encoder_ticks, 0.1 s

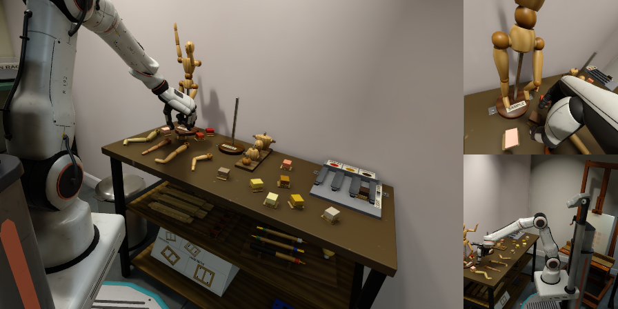R joints 8 14 107 -61 50 97, 662 -189 58, 27 5 -96, 16 -99 -1, 30, tips 22 31 176, 22 102 178, 9 62 106, -14 58 94, -30 56 85. Torso joints 281. Base. Camera -404 -333 450, 90 -7 -43, -3 -99 11
2144,2209,3268,1355,2612,3147,30,22,31,176,22,102,178,9,62,106,-14,58,94,-30,56,85,281,0,0,2048

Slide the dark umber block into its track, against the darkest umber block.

2147,2214,3269,1352,2606,3153,26,22,35,176,22,97,178,9,62,106,-14,57,93,-30,56,85,281,0,0,2048
